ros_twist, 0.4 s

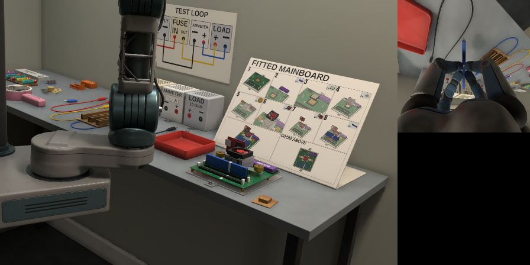R 348 227 137, 19 33 -92, -13 94 31, 10, tips 0 -14 157, 15 0 157, 0 15 157, -15 0 157. Base. Camera -235 -1089 469, 50 81 -29, 86 -50 9

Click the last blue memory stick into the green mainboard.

twist: {linear: {x: 0.049, y: -0.271, z: -0.001}, angular: {x: -0.54, y: -0.13, z: 0.78}}
gripper: {position: 0.000}
thumb: {thumb_x: 0.000, thumb_y: 0.000, thumb_z: 0.000}
index: {index_x: 0.000, index_y: 0.000, index_z: 0.000}
middle: {middle_x: 0.000, middle_y: 0.000, middle_z: 0.000}
ring: {ring_x: 0.000, ring_y: 0.000, ring_z: 0.000}
cmd_vel: {linear: {x: 0.000, y: 0.000}, angular: {z: 0.000}}
